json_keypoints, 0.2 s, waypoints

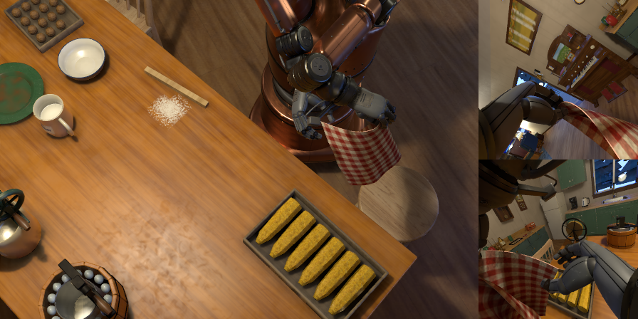R 544 -90 1202, 60 68 -41, 75 -66 -1, 42, tips 12 12 104, 18 67 106, 4 67 106, -10 67 102. L 571 27 1264, 4 46 -89, -43 -80 -43, 0, tips 13 -35 103, 17 -47 105, 4 -48 104, -10 -46 101. Camera 1134 -296 2418, -39 0 -92, 3 100 -1
{"right": {"points": [471.4, -172.4, 1251.8, 520.3, -69.7, 1202.4, 566.9, -111.2, 1201.7], "thumb": [12.4, 11.9, 104.4], "index": [17.7, 67.0, 105.5], "middle": [3.6, 66.9, 105.6], "ring": [-10.5, 67.0, 102.0]}, "left": {"points": [565.9, -27.7, 1371.1, 566.8, 19.0, 1260.1, 575.4, 34.9, 1268.7], "thumb": [13.0, -35.5, 103.1], "index": [17.4, -46.8, 104.9], "middle": [3.8, -47.7, 104.0], "ring": [-10.3, -45.8, 101.1]}}

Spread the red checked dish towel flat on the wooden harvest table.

{"right": {"points": [474.6, -168.2, 1252.0, 524.5, -66.4, 1202.7, 569.2, -106.2, 1202.0], "thumb": [12.3, 14.4, 104.4], "index": [17.8, 64.4, 105.5], "middle": [3.6, 63.8, 105.6], "ring": [-10.5, 64.4, 102.0]}, "left": {"points": [564.7, -27.8, 1371.1, 566.9, 18.5, 1260.0, 575.6, 34.4, 1268.6], "thumb": [14.5, -45.2, 99.3], "index": [16.9, -39.2, 102.0], "middle": [3.9, -46.9, 103.7], "ring": [-10.4, -45.7, 101.0]}}
